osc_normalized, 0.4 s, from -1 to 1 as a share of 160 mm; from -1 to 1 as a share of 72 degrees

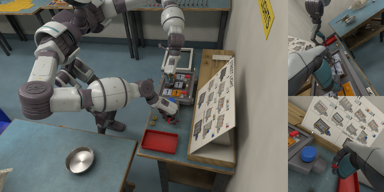R 752 -264 876, -1 0 -100, 100 4 -1, 8, tips 22 44 153, 34 72 155, 8 73 154. L 666 13 883, 1 -1 -100, -14 99 -1, 26, tips 24 -26 134, 25 -89 135, 9 -54 80. Base. Camera 995 -907 1769, -35 61 -71, 91 39 -12

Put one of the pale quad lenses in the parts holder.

[0.000, 0.000, 0.000, 0.000, 0.000, 0.000, 1.00, 0.000, 0.000, 0.000, 0.000, 0.000, 0.000, 0.000, 0.000, 0.000, 0.290, 0.154, 0.295, 0.000, 0.000, 0.000, 0.82, 0.000, 0.000, 0.000, 0.000, 0.000, 0.000, 0.000, -0.006, -0.002, 0.000, 0.000, 0.000]
